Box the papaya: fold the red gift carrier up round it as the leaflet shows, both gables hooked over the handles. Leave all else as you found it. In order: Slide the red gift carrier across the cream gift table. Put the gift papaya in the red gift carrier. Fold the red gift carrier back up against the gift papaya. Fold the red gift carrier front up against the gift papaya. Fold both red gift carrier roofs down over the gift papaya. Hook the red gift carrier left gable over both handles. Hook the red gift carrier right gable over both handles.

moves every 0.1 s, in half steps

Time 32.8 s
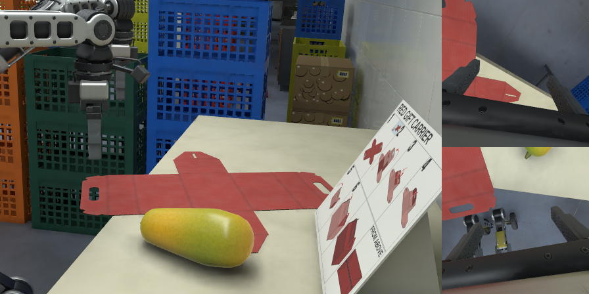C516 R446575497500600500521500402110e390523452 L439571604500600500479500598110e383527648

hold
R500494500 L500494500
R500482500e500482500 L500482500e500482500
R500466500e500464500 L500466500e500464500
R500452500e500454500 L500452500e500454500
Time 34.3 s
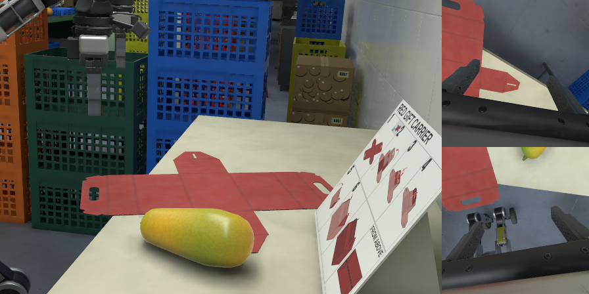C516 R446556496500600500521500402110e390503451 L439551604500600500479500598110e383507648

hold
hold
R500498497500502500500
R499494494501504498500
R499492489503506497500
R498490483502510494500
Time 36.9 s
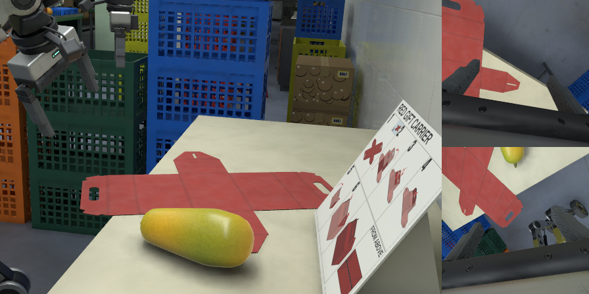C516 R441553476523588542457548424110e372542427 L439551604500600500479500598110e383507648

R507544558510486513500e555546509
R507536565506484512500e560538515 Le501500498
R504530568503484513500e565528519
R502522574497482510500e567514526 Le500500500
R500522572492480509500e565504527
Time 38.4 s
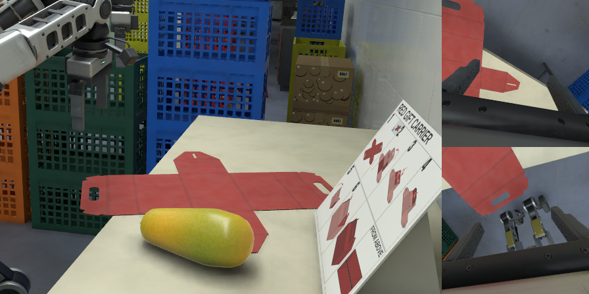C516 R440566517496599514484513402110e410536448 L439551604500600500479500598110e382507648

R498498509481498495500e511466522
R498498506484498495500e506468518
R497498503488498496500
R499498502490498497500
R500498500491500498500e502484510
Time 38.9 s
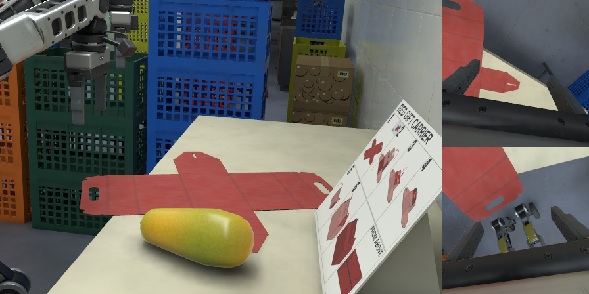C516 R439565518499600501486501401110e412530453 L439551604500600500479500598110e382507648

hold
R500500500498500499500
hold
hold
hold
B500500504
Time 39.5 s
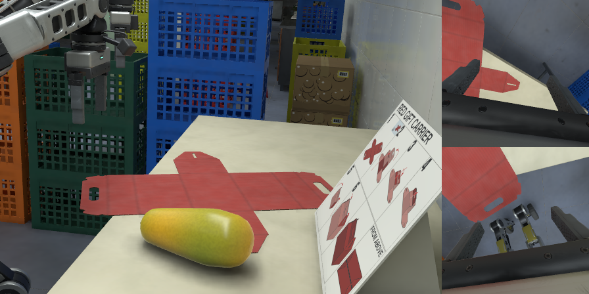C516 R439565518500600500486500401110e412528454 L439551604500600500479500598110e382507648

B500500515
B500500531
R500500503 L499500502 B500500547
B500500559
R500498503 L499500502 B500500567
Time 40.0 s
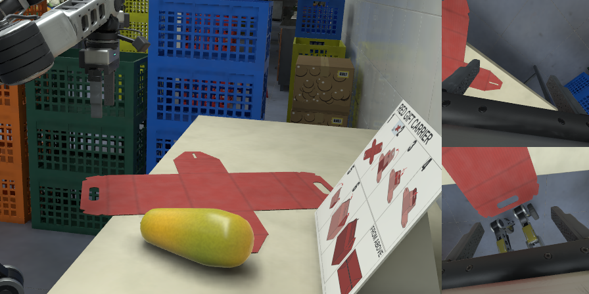C516 R443565535500600500501500400110e425528464 L430551620500600500464500593110e370507653

L499500502 B500500571
R499500502500498500500 B500500570
R500500500 B500500565
B500500556
B500500543
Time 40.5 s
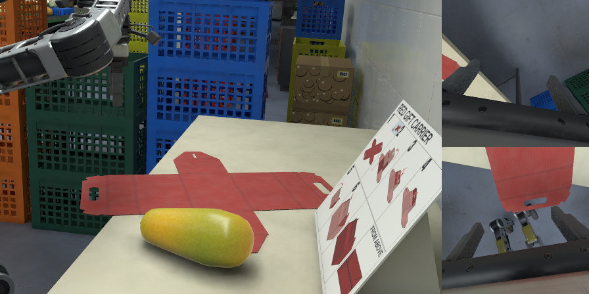C516 R445565559500600500524500403110e443528489 L412551639500600500445500583110e344507659

B500500528
L501500498 B501500512
R501500496500502500500 L503500497 B508500502
B521500499
B536500499
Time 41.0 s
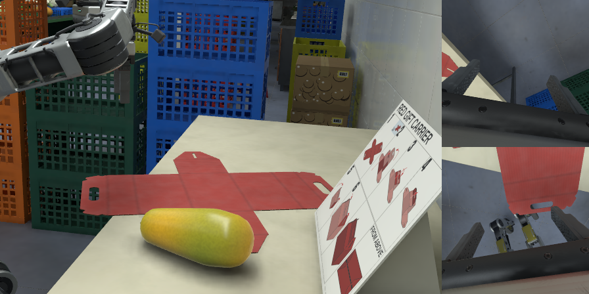C516 R447565566500600500528500404110e449528496 L411551644500600500441500581110e342507661

B548500500
B556500500
L502500501 B560500500
B559500500
B553500500
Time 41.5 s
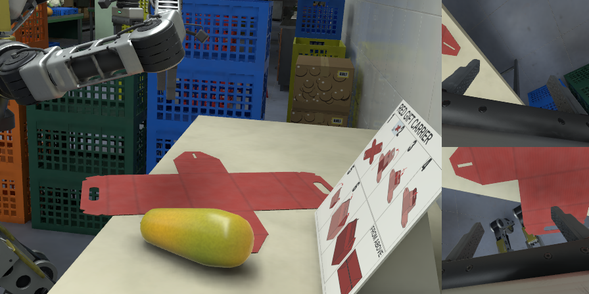C516 R471565583500600500528500404110e472528513 L435551662500600500441500581110e365507678

B544500500
B531500500
B516500500
B504500497
B498500489
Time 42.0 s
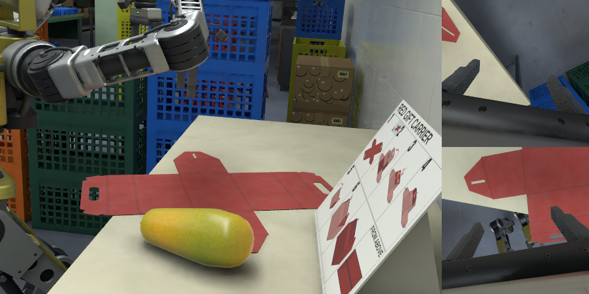C516 R482565591500600500527500404110e484528522 L447551670500600500441500581110e377507687

B498500477
B500500465
R501502498 B501500454
L501500498 B501500445
L501500498 B500500436
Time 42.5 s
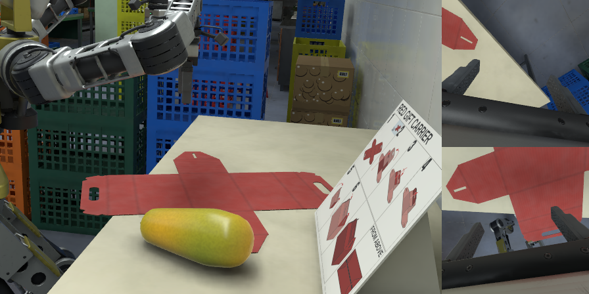C516 R482565576500600500514500401110e474528506 L458551659500600500453500588110e391507685

L501500498 B500500430
L501500498 B500500425
B501500422
B500500420
B500500421
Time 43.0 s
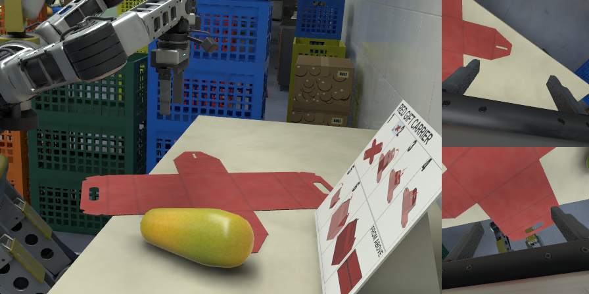C516 R476565543500600500483500401110e450528481 L478551629500600500482500598110e420507675

R498500499 B500500423
B500500428
B500500434
B500500441
B500500449
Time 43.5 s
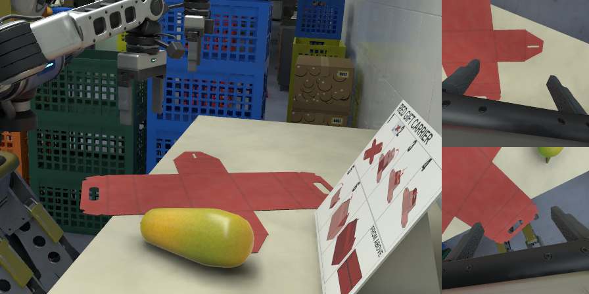C516 R464565518500600500460500409110e422528464 L487551601500600500507500600110e443507660

R502500501 B500500460
L499500502 B500500471
B500500483
R500500503 L500500503
L500500503
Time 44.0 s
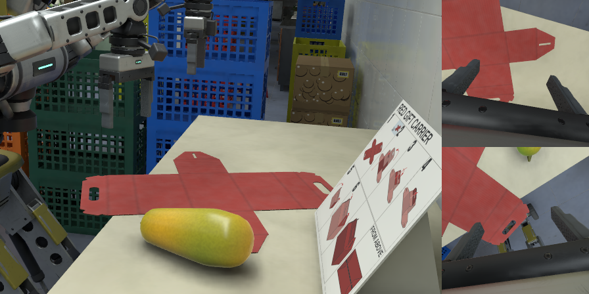C516 R459565512500600500453500412110e411528460 L488551593500600500514500599110e450507653

hold
hold
hold
R492516519500488500460 L503510490496486505490
R483534540500476500460 L504520480491472508500
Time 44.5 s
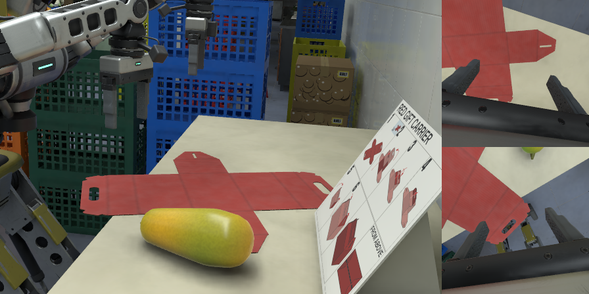C516 R458567515500600500458500409078e412528461 L488552592498600498507502600100e450507653

R478548552500468500460 L506524474488466511500
R479554555500468500460 L506522474488466511500
R480568550500472500460 L507524475490466510500
R482578542502478501466 L507524475490466510500
R485574531502484501500e519520508 L506524474488466511500
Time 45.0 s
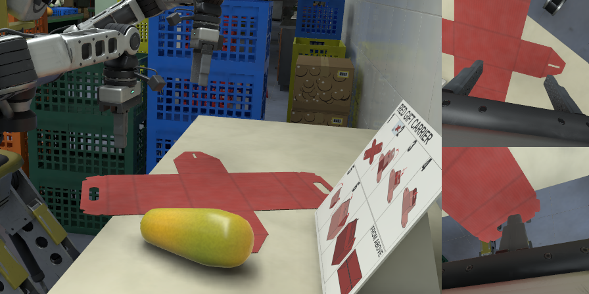C516 R452585527499600500482500402000e419533463 L490559585491599486475511596100e454511651

R491560521501490498500 L506522474488466511500
R497534510501494498500 L507522475490466510500
L507522475488466508500e504506501
R500500500 L507522475487466510500
L507522475488466511500
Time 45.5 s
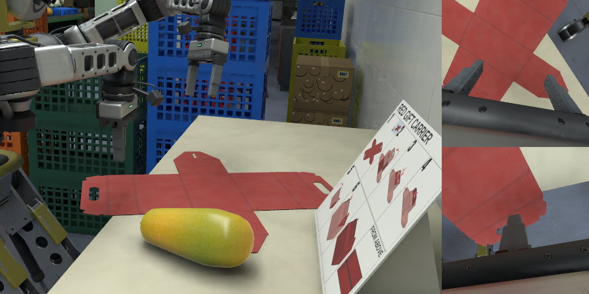C516 R452591529500600500486500401000e421535464 L492565578488595472445517582100e455514651

L509522474488466511500
L509522474490466510500
L507522475490466510500
L507522475490468510500
L509522476487468510500
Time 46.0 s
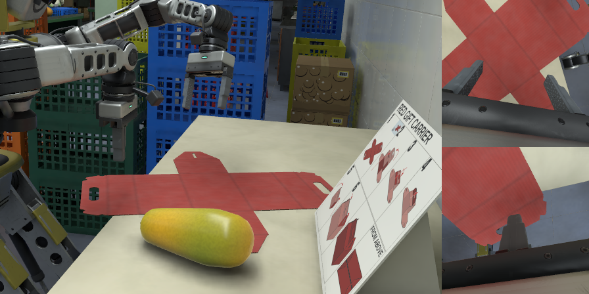C516 R452591529500600500485500401000e421536464 L494571571490591460421517559100e457518651

L510522475487466510500
L510522475490466510500e501504498
L509524474490466510500e501500496
L510528475490466510500
L510534475488466511500
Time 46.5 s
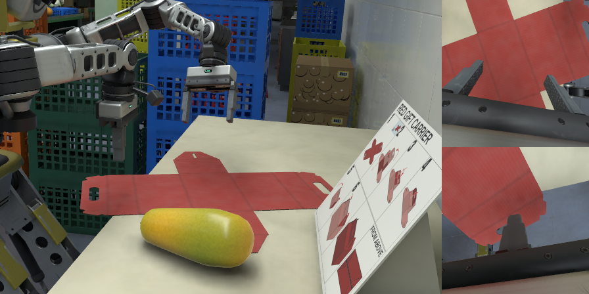C516 R452591529500600500485500401000e421536464 L497578564496586448406514530100e458520651

L511540473488466511500
L511550473490466510500
L513562472488466508500
L513574472488466508500
L514584470488466511500
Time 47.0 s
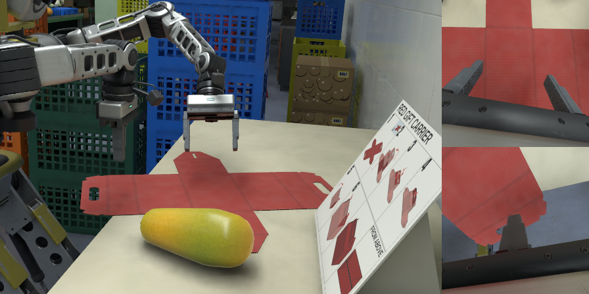C516 R452591529500600500485500401000e421536464 L500591558505580440400507501100e461525649

L514588470490468510500
L510586478492474507500
L505578484493482505500
L503560493
L501540498
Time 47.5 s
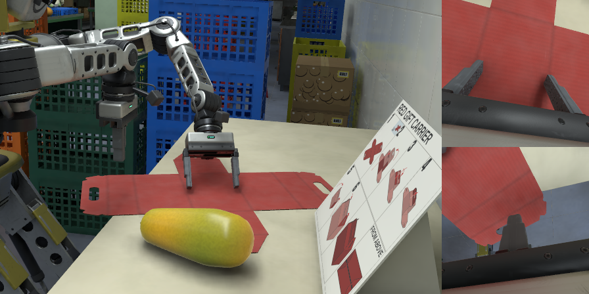C516 R452591529500600500485500401000e421536464 L502612552512577437402500481100e465535642

L502518501
L499510502
L499510502502500501500
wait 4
R503500500
hold
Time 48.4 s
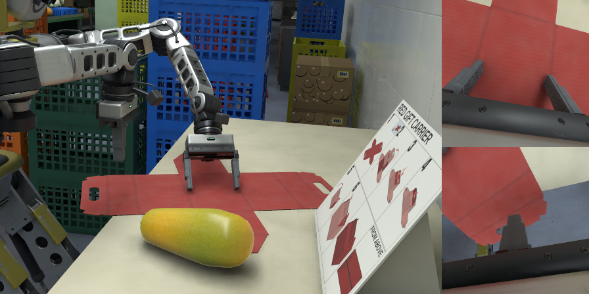C516 R452591529500600500485500401000e421536464 L502614552513576436402500480100e465536642

hold
hold
L494510526503504500500e496498520
L490508554503508500500e492502548
L486508574503512500500e488508565
L484510577502516501500e484516574
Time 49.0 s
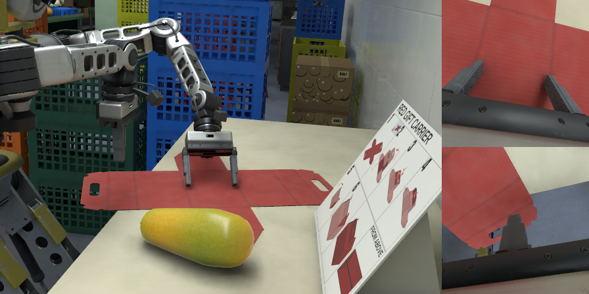C516 R452591529500600500485500401000e421536464 L501613561510576436401500484100e464537650

L475508575503520500500
L468508572504524501500
L454508563504530501500
L446508554503534500500
L442508546502536501500
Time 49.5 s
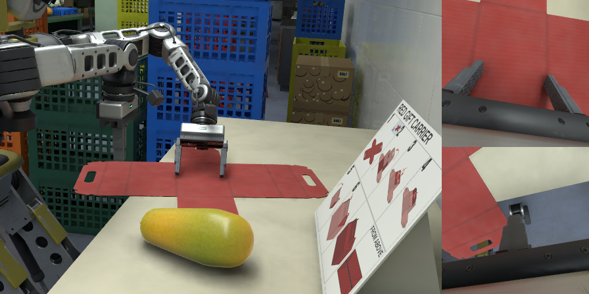C516 R452591529500600500485500401000e421536464 L493613576498576435400500503100e458541667

L446508538502534501500
L463508524501522498500
L483508512503510500500
hold
hold
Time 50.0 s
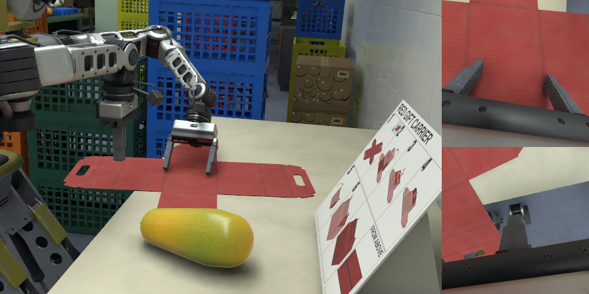C516 R452591529500600500485500401000e421536464 L485613582487576437402500520099e456543672

L495508503503512500500
L495508503502520501500
L496508502500524500500
L496508502500524500500
L496508502503524500500
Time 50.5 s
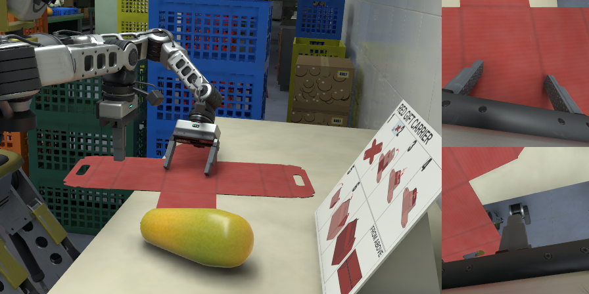C516 R452591529500600500485500401000e421536464 L485613582478576439406500534100e457545670

L497504503503522500460
L505484507500512500460
R499502504 L517462514494500501460
R487504528 L546454529487486500460
R477510556 L570464544480474502460e482510532
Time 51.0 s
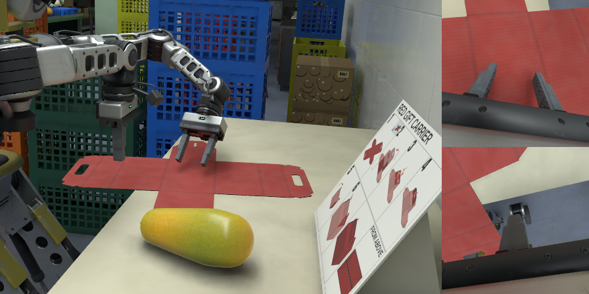C516 R451591531500600500485500401000e422535465 L489607585476574437407501537055e457546671

R471514577 L581474553476470501460e481518533
R465516585 L581476553476470501476e483522527
R464516589500498500500 L578480550476470501500e485522521
R462518591 L575484548476470501500
R464516592 L572488548477470502500
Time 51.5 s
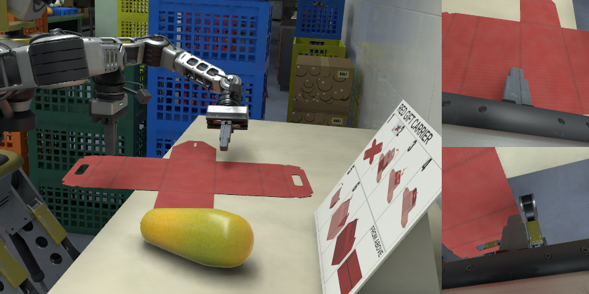C516 R442595554500600499486499401000e437533482 L510602599495557418401505510000e452551678

R462516591 L570490547477470502500
R464516589502498501500e541494595 L572494545476468501500
R465514588 L570496544476468501500
R468512577 L566496543477470502500
R474512561 L557496538480474502500
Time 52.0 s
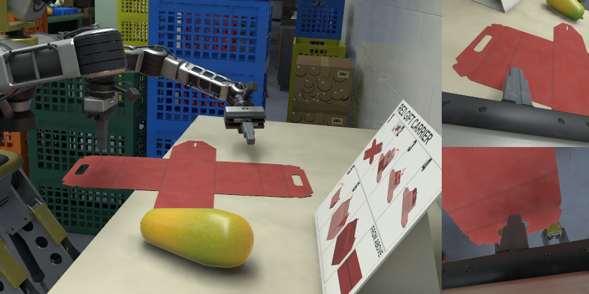C516 R433599575500600499487499401000e448532507 L527600610516541410401502484000e451559678

R485506534 L534498522489484501500
R496502512
L501500498
hold
hold
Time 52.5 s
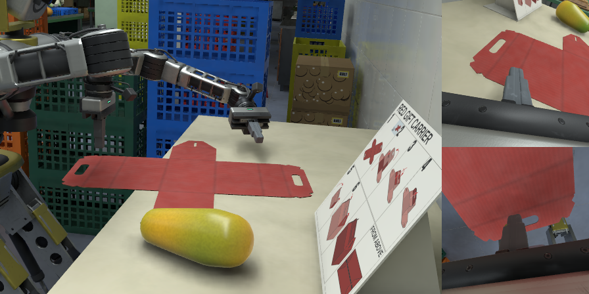C516 R431600581500600500487500401000e449533512 L533600614524535409403500474000e451561678

R502530488500492500500 L489500517500490500500
R502560476500484500500 L478504531500482500500
R500570472500484500500 L479522526500482500500
R502564476500486500500 L489540507500490500500
R503556484 L501548493500496500500
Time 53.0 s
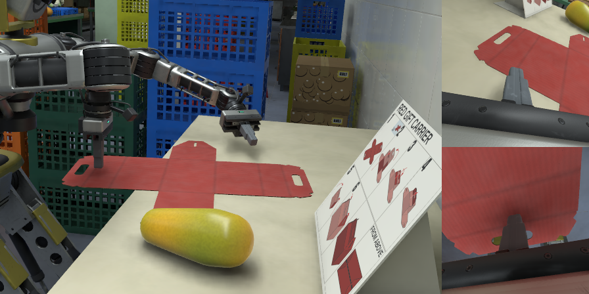C516 R431613576500600500498500400000e450540509 L529604618534535412407500464000e445562685

R504546495 L504540488
R506540499 L502524491
R507536501 L502510494
R506524499 L508502481
L513500464
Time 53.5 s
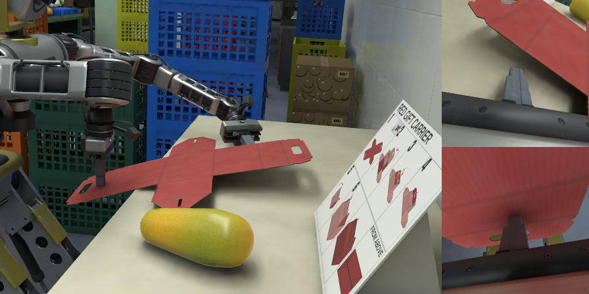C516 R432623575499600500499500400000e450546509 L530610615534534413407500464000e447565682

L518498455e524498473
L519498454e527498470
R500500500 L518500455e520500472
R500496500 L513502462e517502475
R496470499 L508500478
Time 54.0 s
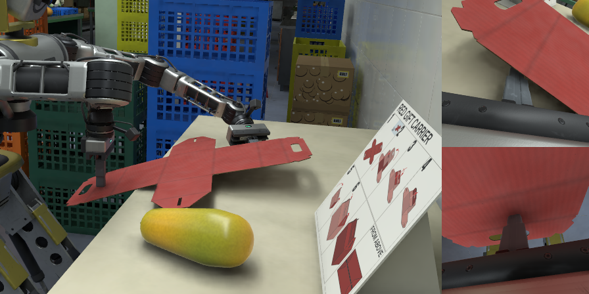C516 R432623575500600500499500400000e450546509 L535610604534535413407500464000e452566675

R493440499
R494414501
R500400497500498500540e486438486 L500500500
R511400480500502500540
R524410461498506499540
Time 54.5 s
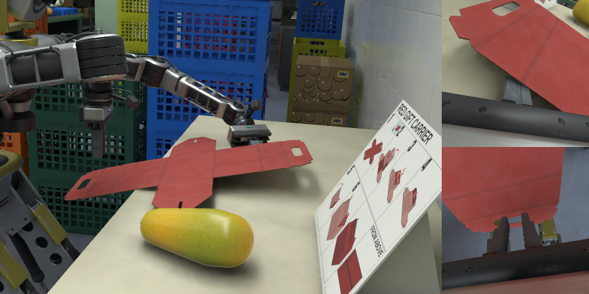C516 R432601574500600500498500400037e447533504 L535610603534534413407500464000e453566674

R540434438498510499540
R554460420500512497540
R560474410500514497535
R562478408500514497500
R562478408497514497500
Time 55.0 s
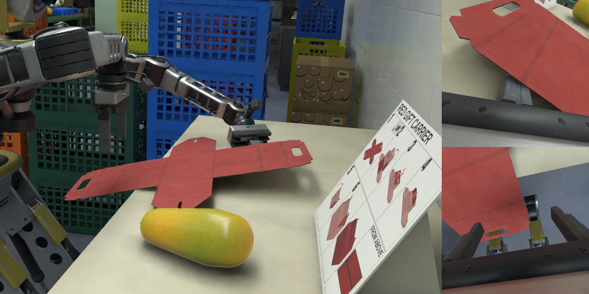C516 R444590556502600500489500401110e436531482 L535610603534535413407500464000e453566674

R562478408497514497500e449500436
R562476408498514496500e450500444
R562476408498514496500e454504452
R560480410500514497500e459506462
R560480410498516496500
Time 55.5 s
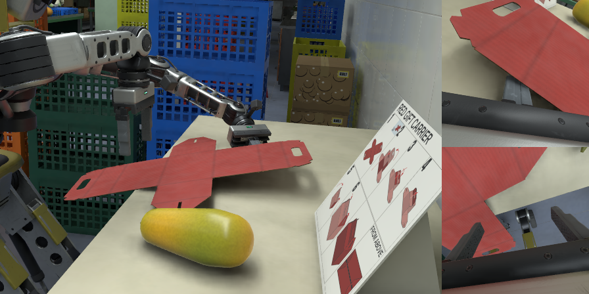C516 R460584531504600499476500403110e423532467 L535610603534535413407500464000e453566674

R562482408498516496500
R562486408498514496500
R563492407497514497500
R563498407497514497500
R562504408498514496500
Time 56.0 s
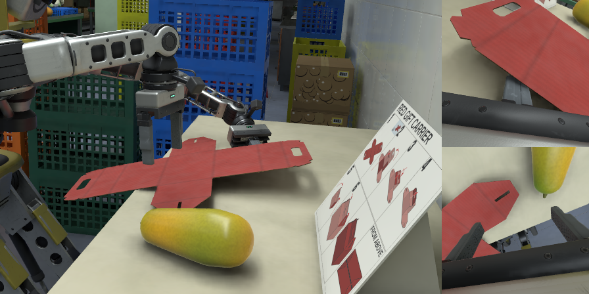C516 R479580504507600497462500407110e418535462 L535610603534535413407500464000e453566674

R560510407498514496500
R562514408498514496500
R563516410498514496500
R563516410497514497500e523504516
R562516411497514497500e526502521
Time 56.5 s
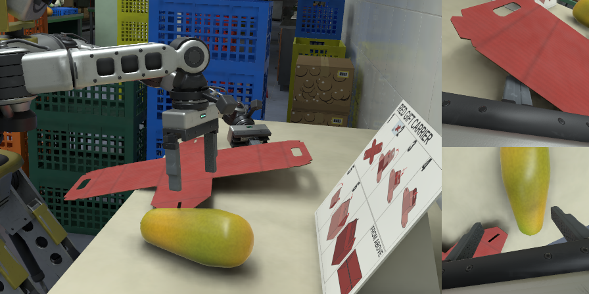C516 R495584480508600495451500413110e421537464 L535610603534535413407500463000e453566674

R556514422498512496500
R543512437498510496500
R526506465
R512502489498502499500
hold
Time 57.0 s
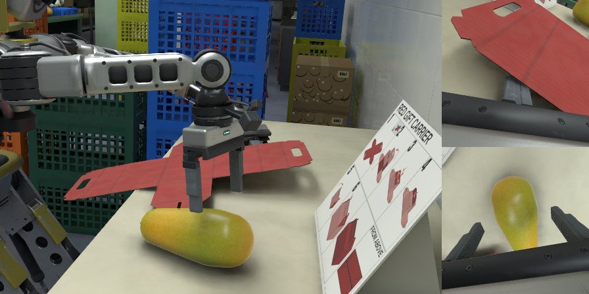C516 R504586466510599494444500417110e427538468 L535610603534535413407500463000e453566674

hold
hold
hold
hold
R500500503
hold
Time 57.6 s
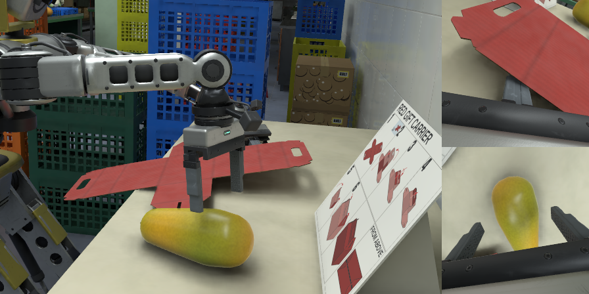C516 R504586466510599493444500417110e427538468 L535610603534535413407500464000e453566674

hold
hold
R472510519
R447524534
R445550533
R461572523500502500500
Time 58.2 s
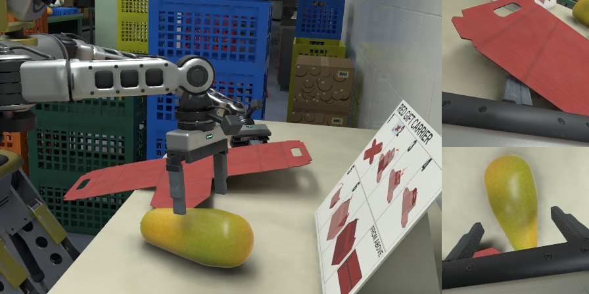C516 R496591472510599493444500417110e420540462 L535609603534534413407500464000e453566674

R481586510
R499582502
R507568498
R505550497
R503526497
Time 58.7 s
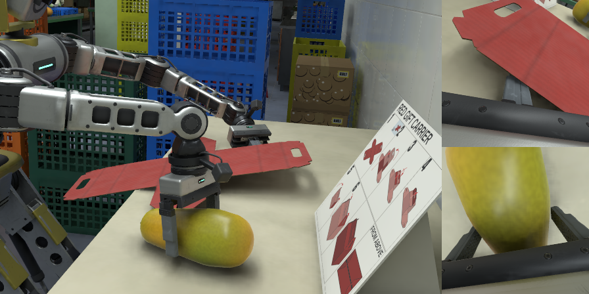C516 R494609473510599493444500417110e419548461 L535610603534535413407500464000e453566674

hold
R500500500
R500500500500500500495
hold
R500500500500500500495
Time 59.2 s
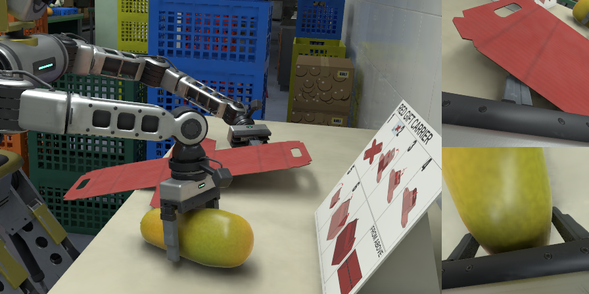C516 R495611472510599493444500417105e419548461 L535610603534535413407500464000e453566674

hold
R500500500500500500495
hold
R500500500500500500495
hold
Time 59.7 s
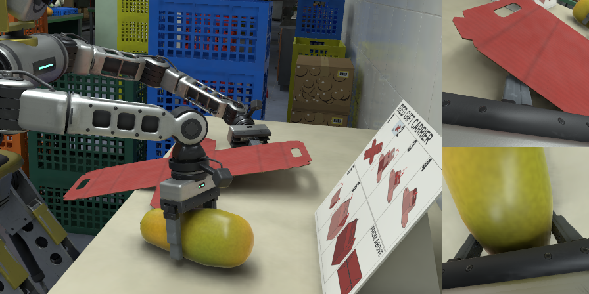C516 R495611472510599493444500417090e419548461 L535610603534535413407500464000e453566674

R498500499500500500495
hold
hold
R500500500500500500495
hold
R500500500500500500505
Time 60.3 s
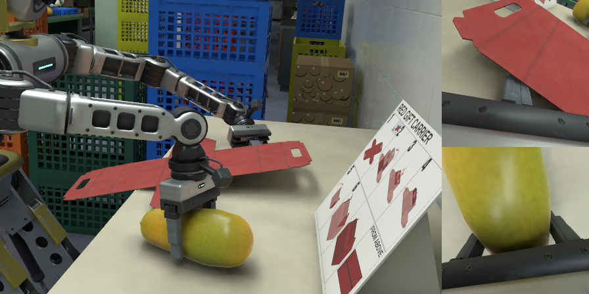C516 R495611472510599493444500417085e419548461 L535610603534535413407500464000e453566674

hold
R500500500500500500505
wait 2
R500488500500500500505
R500474500
R502448501
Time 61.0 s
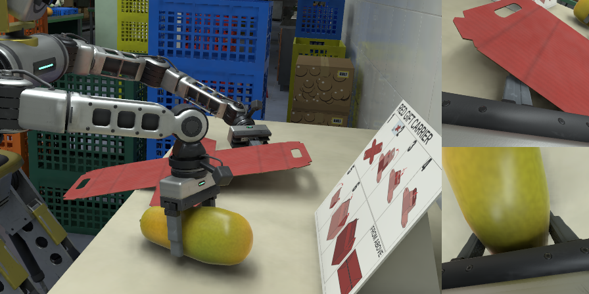C516 R494609472509599494444500417084e419548461 L535610602534535413407500464000e453566674

R501428506e497468500
R499424533498508499500e505464507
R496438562498516499500e510472510
R495462589498522499500e522482518
R494482603500526500500e529488524
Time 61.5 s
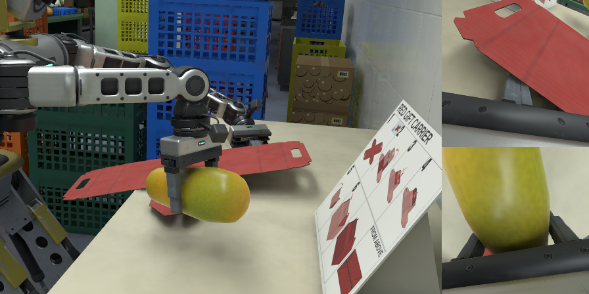C516 R494596486509599492433499426084e421541463 L535610603534535413407500464000e453566674

R493492610500528500500e533486529
R493494610501528498500e536486535
R491494609501528498500
R491492609500528500500
R491492609500528500500
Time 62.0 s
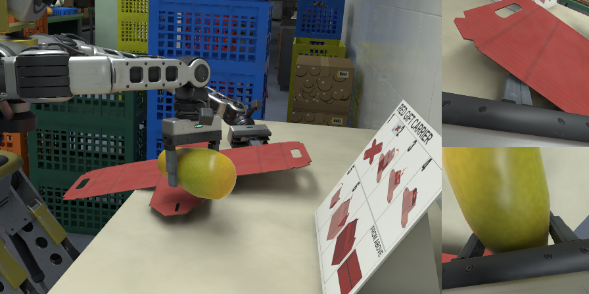C516 R492595515506599490416500446084e432538473 L535610603534535413407500464000e453566674

R491494609500528500500
R491494609500530500500
R493492610500530500500
R491492609498528499500
R491492609500528497500
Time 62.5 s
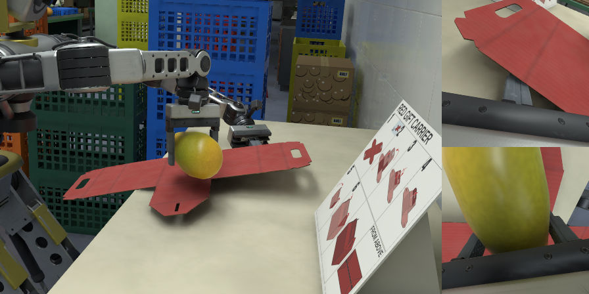C516 R490595541503599488405499468084e443537491 L535610603534535413407500464000e453566674

R491492609501528498500e532490585
R491492609500528500500e528492592
R491494609500528500500e523496596
R491496606500526500500e516500595
R493504587501522498500
